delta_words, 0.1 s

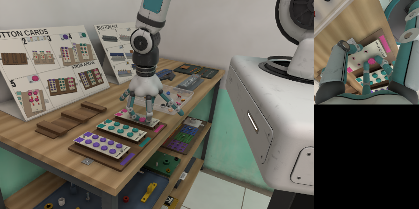R -10 351 696, 6 99 13, -38 14 -91, 45, tips 0 -30 146, 112 -37 130, 19 24 147, -18 24 147, -112 -36 130. Base. Camera 393, 3 41 91, 100 -8 0

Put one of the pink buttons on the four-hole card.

R right 1 away 3 open 8t500497500i500500500m500504500r499504500l500500500
